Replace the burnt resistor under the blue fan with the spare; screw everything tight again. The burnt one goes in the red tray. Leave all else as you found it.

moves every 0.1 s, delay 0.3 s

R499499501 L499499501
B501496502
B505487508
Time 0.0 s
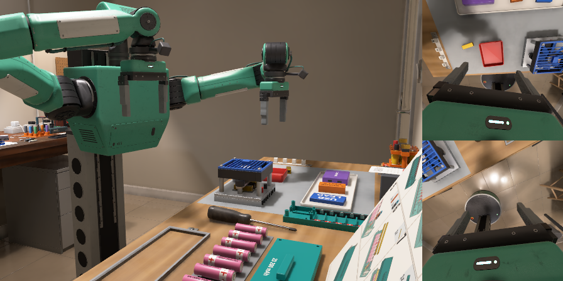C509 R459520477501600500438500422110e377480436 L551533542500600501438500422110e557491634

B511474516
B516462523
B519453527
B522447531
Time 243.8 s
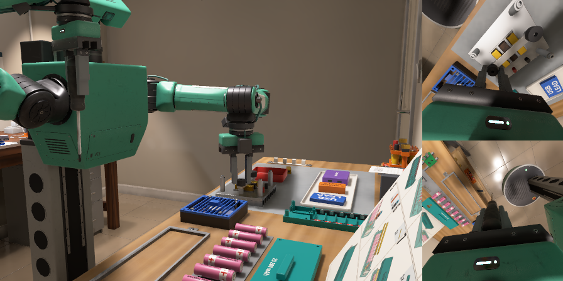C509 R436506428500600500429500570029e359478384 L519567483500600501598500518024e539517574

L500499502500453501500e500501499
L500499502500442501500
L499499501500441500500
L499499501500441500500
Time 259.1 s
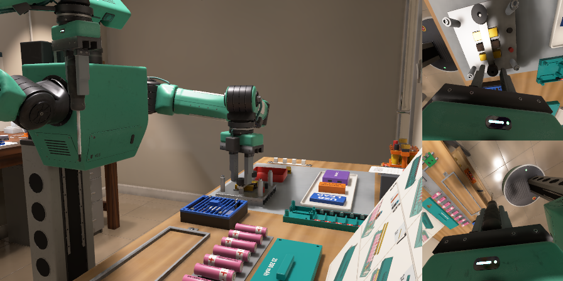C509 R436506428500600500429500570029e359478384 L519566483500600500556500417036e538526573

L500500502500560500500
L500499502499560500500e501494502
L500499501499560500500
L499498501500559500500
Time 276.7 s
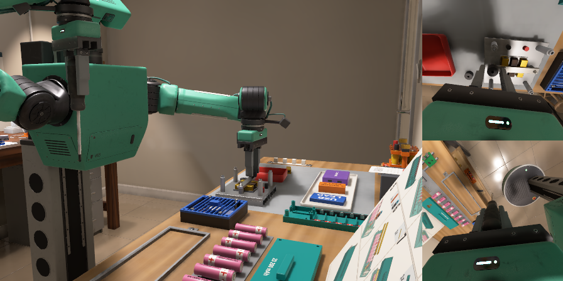C509 R436506428500600500429500570029e359478384 L529567507500600500441500419035e538526599

L499499501500559500500
L500499501500559500500
L500499501500560500500
L499499501500560500500e501494501
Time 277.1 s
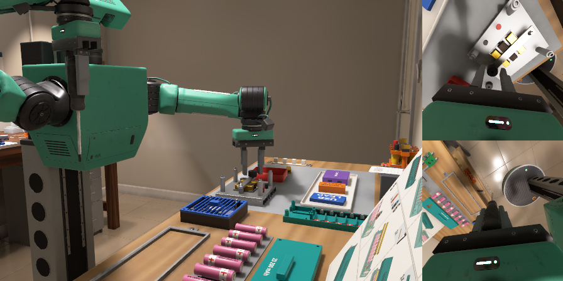C509 R436506428500600500429500570029e359479384 L529567507500600500400500496035e538524599

L499499501500559499500
L499499501500559499500
L500499501500559500500
L500500501500559500500
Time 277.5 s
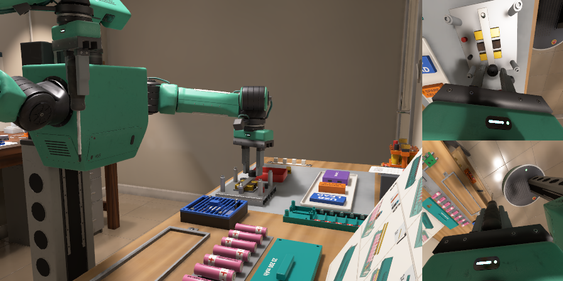C509 R436506428500600500429500570029e359479384 L529567507500600500443500582035e539522599

L500500501499559500500e500496501
L499499501499559500500
L499499502500559499500
L499500501500559499500
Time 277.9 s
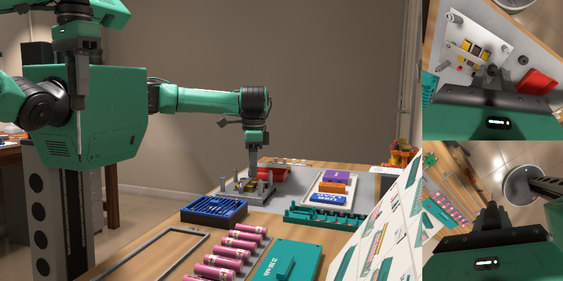C509 R436506428500600500429500570029e359479384 L529567507500600500529500596035e539521599

L500499501500555500500
L500499501500535500500e500497499
L499499501500513500465
L499499501
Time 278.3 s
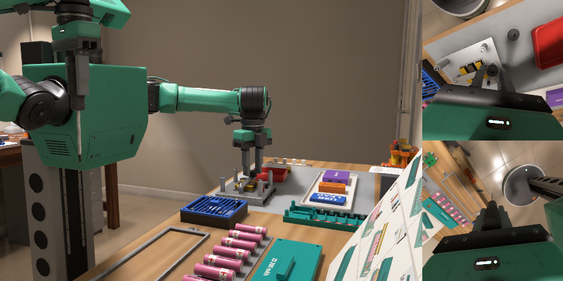C509 R436506428500600500429500570029e359478384 L529567507500600500587500549035e539521599

hold
hold
L499500501500495500500
L499500501500475500500
L499500501500453500500
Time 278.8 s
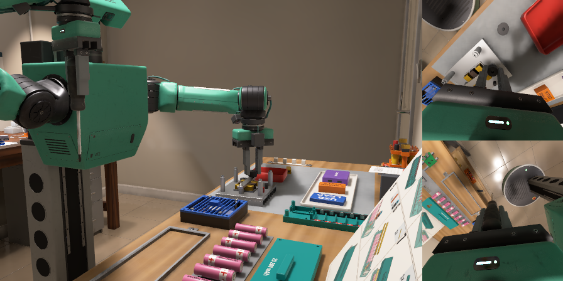C509 R436506428500600500429500570029e359478384 L529567507500600500596500529024e539520599

L499500501500442500500e500503499
L499500501500441500500
L499500501499441500500
L499500501499440500500e500502500
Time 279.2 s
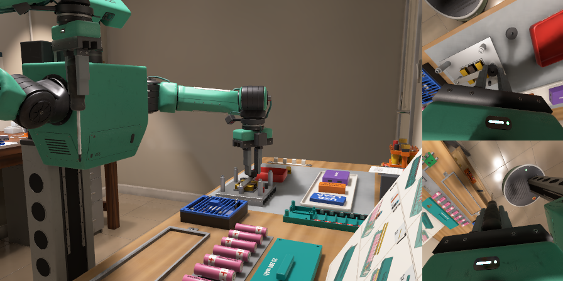C509 R436506428500600500429500570029e359478384 L529567507500600500571500570024e539521599

L499500501500441500500
L499500501500441500500
L499500501499440500500
L499500501499440500500e500501501
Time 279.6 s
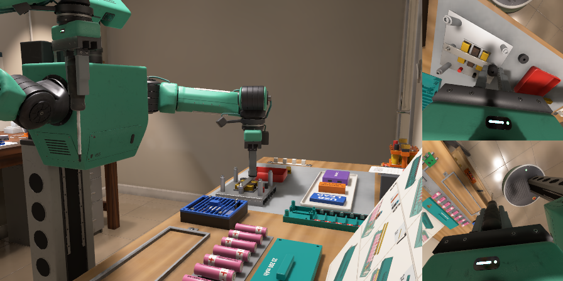C509 R436506428500600500429500570029e359479384 L529566507500600501490499600024e539522599

L499500501500441500500
L499500501500441500500
L499500501499441500500
L499500501499441500500
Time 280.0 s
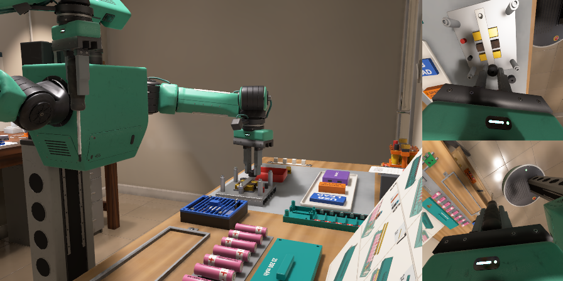C509 R436506428500600500429500570029e359479384 L529566507500600500422500563024e539522599

L499500501500441500500
L499500501500440500500e499504499
L499500501499440500500
L499500501499441500500e500502501
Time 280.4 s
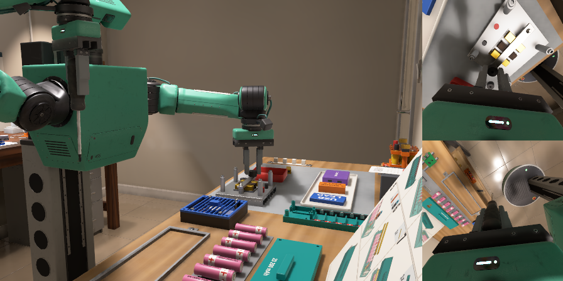C509 R436506428500600500429500570029e359479384 L529566507500600500402500479024e538524599

L499500501500441501500
L499500501500440501500
L499500501499440500500
L499500501499441500500
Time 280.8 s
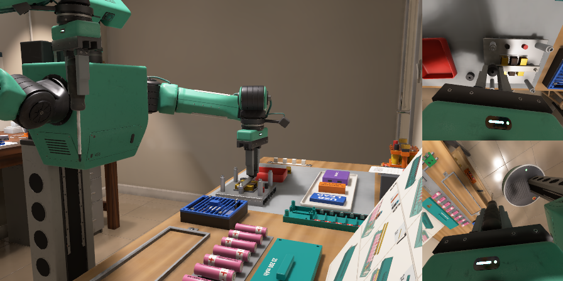C509 R436506428500600500429500570029e359479384 L529566507500600500465500406024e538526599

L499500501499441500500e499504500
L499500501499445500512
L499500501499465500500
hold
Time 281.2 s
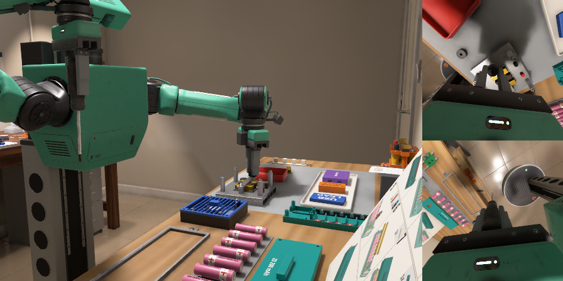C509 R436506428500600500429500570029e359479384 L529566507500600500542500409024e538528598

L500499501500498500500
hold
hold
L500499501500525500500
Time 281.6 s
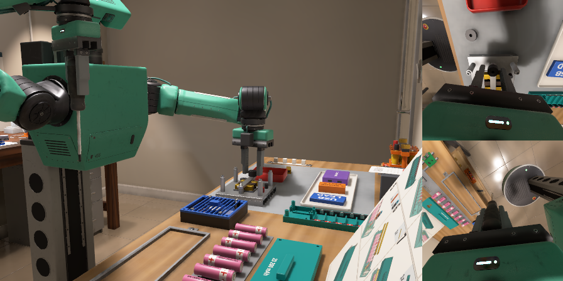C509 R436506428500600500429500570029e359478384 L529567507500600500582500443036e538529598

L500499501500550500500
L499499501499559500500e501493502
L499499501499559500500
L499499502500559499500
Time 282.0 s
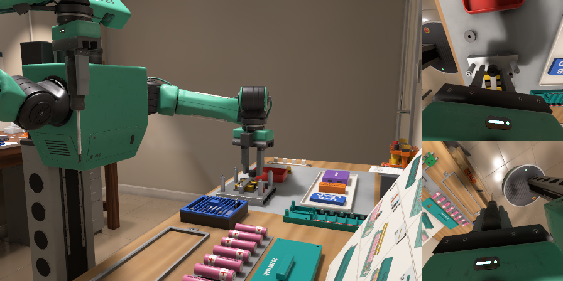C509 R436506428500600500429500570029e359478384 L529567507500600500565500424036e538529598

L500499502500560499500
L500499501500560500500
L500499501500559500500e501494501
L499499501500559500500
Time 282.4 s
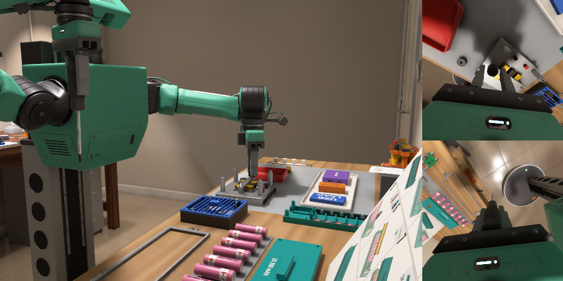C509 R436506428500600500429500570029e359478384 L529567507500600500493500400036e538527599

L499499501500559500500
L499499501500559500500
L500499501500560500500
L500499501500559500500e501494501
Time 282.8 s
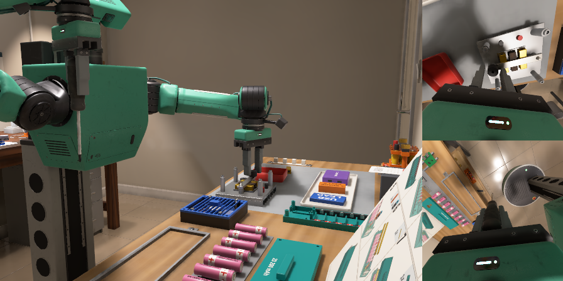C509 R436506428500600500429500570029e359479384 L529566507500600500418500443036e538525599

L499500501500559499500
L499499501499560499500
L499499501500560500500
L500499501500559500500
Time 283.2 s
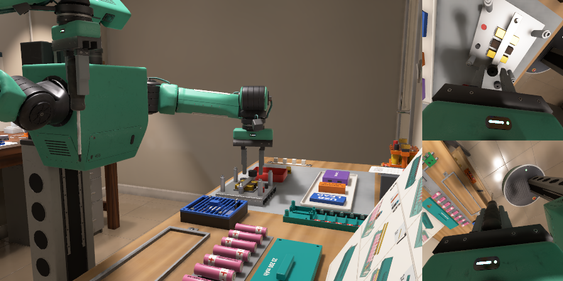C509 R436506428500600500429500570029e359479384 L529566507500600500408500539036e539523599

L500500501500559500500e500496499
L500499501500559500500
L499499501499559500500
L499500501499559500500
